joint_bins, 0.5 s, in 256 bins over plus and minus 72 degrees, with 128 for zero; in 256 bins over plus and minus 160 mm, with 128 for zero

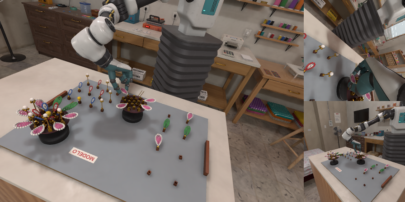R joints 4 66 77 107 -100 -135, 324 -496 109, 30 21 -93, -50 86 3, 13, tips 16 27 124, 16 64 125, 7 44 71, -10 40 63, -21 39 57. Torso joints 459. Base. Camera 852 -617 475, -71 36 -60, 33 93 16

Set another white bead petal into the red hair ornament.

128 128 128 128 128 128 29 127 125 129 128 130 128 128 128 128 128 128 128 128 128 128 128 128 128 128
